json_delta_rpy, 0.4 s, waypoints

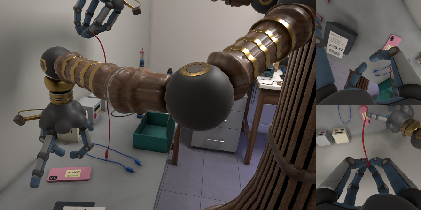R 695 166 1297, 48 22 -85, 64 57 51, 8, tips 0 -13 178, 13 3 178, -2 15 178, -14 -5 178. L 676 392 975, 0 0 -100, 100 -9 0, 17, tips 0 18 163, 146 0 157, 0 -18 163, -146 0 157. Base. Camera 330 1024 1465, 13 -90 -42, -99 -16 5

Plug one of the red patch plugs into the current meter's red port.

{"right": {"position": {"x": -0.5, "y": -2.6, "z": 0.1}, "grip": 0.00, "thumb": {"thumb_x": 0.0, "thumb_y": 20.4, "thumb_z": -13.3}, "index": {"index_x": -32.2, "index_y": -2.9, "index_z": -23.1}, "middle": {"middle_x": 2.0, "middle_y": -30.3, "middle_z": -21.3}, "ring": {"ring_x": 31.4, "ring_y": 4.9, "ring_z": -22.2}}, "left": {"position": {"x": -0.3, "y": -0.6, "z": -0.3}, "thumb": {"thumb_x": 0.0, "thumb_y": 0.2, "thumb_z": 0.0}, "index": {"index_x": -0.3, "index_y": 0.0, "index_z": 0.5}, "middle": {"middle_x": 0.0, "middle_y": -0.1, "middle_z": -0.1}}}
